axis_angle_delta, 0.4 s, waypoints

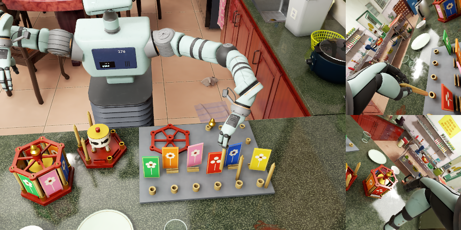R 387 -339 354, 0 0 -100, 100 0 0, 81, tips 13 -10 103, 18 89 104, 3 90 105. L 647 396 238, 0 0 -100, -79 61 0, 6, tips 14 -30 104, 19 -49 103, 3 -48 102. Base. Camera 1349 159 1036, -73 6 -68, 8 100 0

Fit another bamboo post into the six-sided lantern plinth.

right position: 0.0 0.0 0.0; rotation: 0.93 0.36 0.12 0.1
left position: -3.7 -5.5 6.8; rotation: 0.02 0.06 -1.00 6.5; gripper: 0.0; thumb: 0.0 -1.0 -0.3; index: -0.1 0.5 -0.2; middle: 0.1 0.4 -0.2
base: 0.0 0.0 0.0
